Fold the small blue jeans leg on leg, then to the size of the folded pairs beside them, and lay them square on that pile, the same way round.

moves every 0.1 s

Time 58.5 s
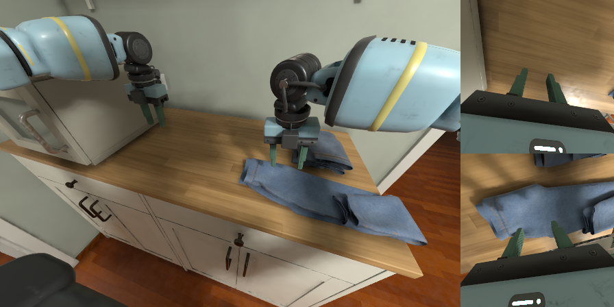C539 R539570326514599497595486471055e583516270 L440562368500600500595500469039e405509299

R474504514500501502500
R474504513
R475505513500501501500
R475509514
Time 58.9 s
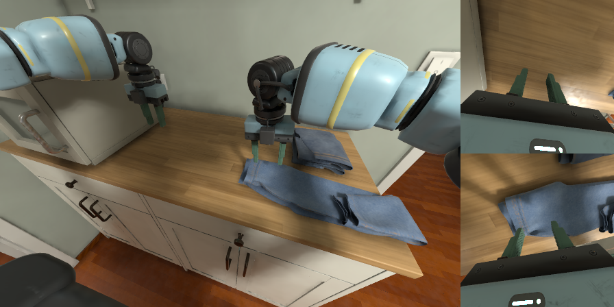C539 R528572331512599497595488470055e571519274 L440562368500600500595500469039e405509299

R476512514500500501500
R480515511501500502500
R485517508
R491517506
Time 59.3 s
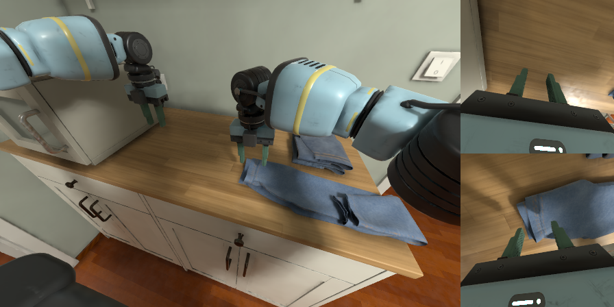C539 R520578336510599497595489470055e560524276 L440562368500600500595500469039e405509299

R495517504
R498516502
R499516500
R500509500
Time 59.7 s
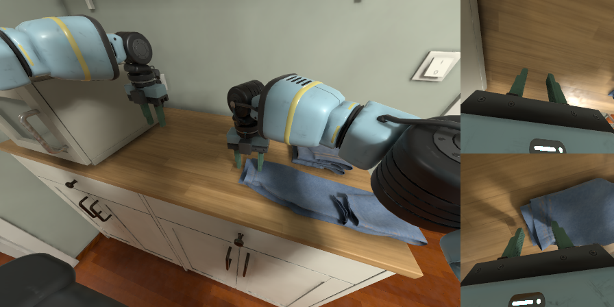C539 R518585337510599497595489470055e558528277 L440562368500600500595500469039e405509299

R500503500
hold
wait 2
R500501500
R500502500
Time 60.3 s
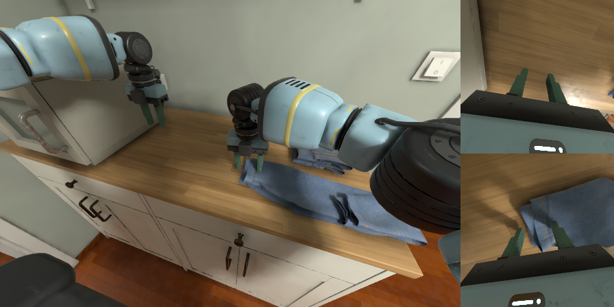C539 R518586337510599497595490470055e559529277 L440562368500600500595500469039e405509299

R500503500
R500503500
R500503500
R500503500
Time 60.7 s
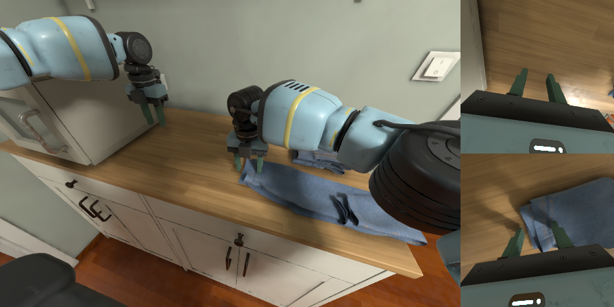C539 R518588337510599497595490470055e559529277 L440562368500600500595500469039e405509299

R500503500
R500503500
R500503500
R500502500
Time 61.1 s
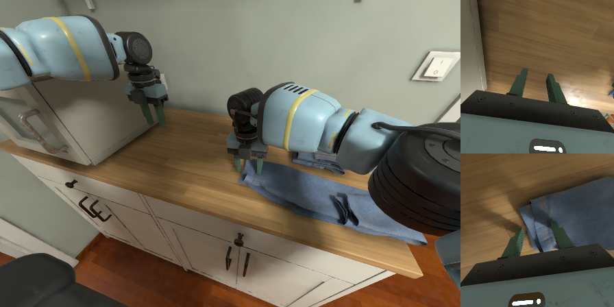C539 R518589337510599497595489470055e559530278 L440562368500600500595500469039e405509299

R500502500
R500503500
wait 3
R501503500500500500497
R502502500
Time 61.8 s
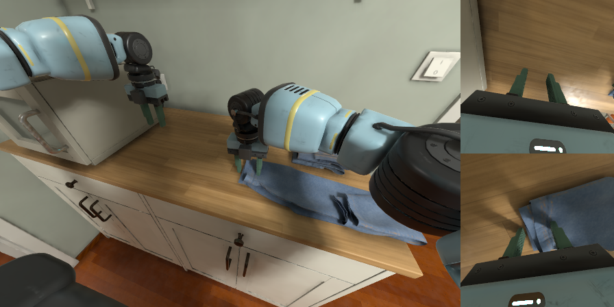C539 R518589337509600497595490470052e559530278 L440562368500600500595500469039e405509299

R504502499500500499497
R505502499
R506502499499500500497
R507502498
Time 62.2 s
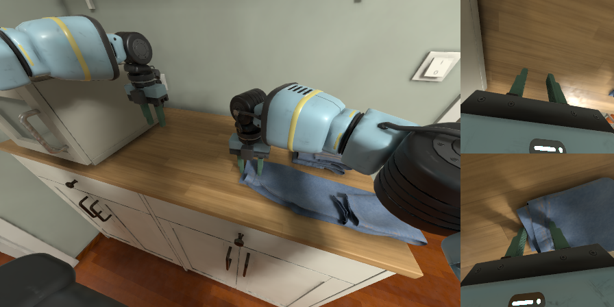C539 R520589337509600497595490470046e561530278 L440562368500600500595500469039e405509299

R506502498500500500497
R505502499
R505502499500500499497
R506502499
